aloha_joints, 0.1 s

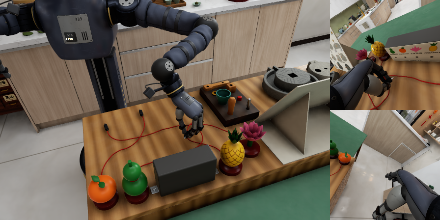R joints 98 30 -70 102 -114 99 -115, 559 -88 298, 0 0 -100, 100 0 0, 96, tips 15 -12 123, 21 106 124, 4 106 125, -13 107 122, -28 104 102. L joints 61 70 -69 108 42 -85 97, 533 429 59, 8 -5 -100, -55 -83 0, 8, tips 16 -35 124, 22 -58 125, 3 -58 125, -12 -52 122, -27 -54 110. Torso joints 677. Base. Camera 1112 387 629, -78 -4 -63, 1 100 -7
[1.068, 1.224, -1.202, 1.890, 0.729, -1.492, 1.701, 0.08, 0.016, -0.035, 0.124, 0.022, -0.058, 0.125, 0.003, -0.058, 0.125, -0.012, -0.052, 0.122, -0.027, -0.054, 0.110, 1.713, 0.528, -1.227, 1.776, -1.982, 1.721, -2.001, 1.00, 0.015, -0.012, 0.123, 0.021, 0.106, 0.124, 0.004, 0.106, 0.125, -0.013, 0.107, 0.122, -0.028, 0.104, 0.102, 0.677, 0.000, 0.000, 0.000]

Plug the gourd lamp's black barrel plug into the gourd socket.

[1.071, 1.210, -1.201, 1.881, 0.726, -1.518, 1.715, 0.00, 0.017, -0.053, 0.116, 0.021, -0.046, 0.121, 0.004, -0.050, 0.122, -0.012, -0.052, 0.122, -0.027, -0.054, 0.110, 1.713, 0.528, -1.227, 1.776, -1.982, 1.721, -2.001, 1.00, 0.015, -0.012, 0.123, 0.021, 0.106, 0.124, 0.004, 0.106, 0.125, -0.013, 0.107, 0.122, -0.028, 0.104, 0.102, 0.677, 0.000, 0.000, 0.000]
